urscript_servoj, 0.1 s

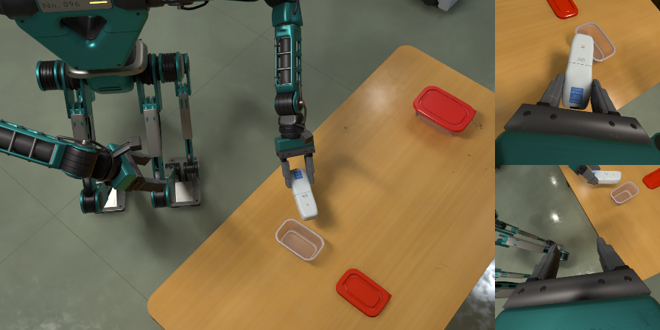R joints 91 9 -110 85 -51 45 -61, 385 129 267, -28 57 -77, 90 44 0, 71. L joints -46 55 10 102 22 -17 -141, 331 494 84, 70 10 -71, 14 -99 0, 51. Torso joints 7. Camera 1059 308 1367, -52 3 -85, 8 100 -1
servoj([1.5856, 0.1532, -1.9163, 1.4778, -0.8901, 0.7793, -1.0663]) # right
rq_move(64) # right
servoj([-0.8063, 0.9601, 0.1759, 1.7720, 0.3803, -0.2930, -2.4552]) # left
rq_move(115) # left
set_torso([0.007])

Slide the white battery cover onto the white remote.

servoj([1.5848, 0.1528, -1.9169, 1.4774, -0.8906, 0.7787, -1.0668]) # right
servoj([-0.6769, 0.8152, 0.2292, 1.6846, 0.3066, -0.4455, -2.3821]) # left
rq_move(142) # left
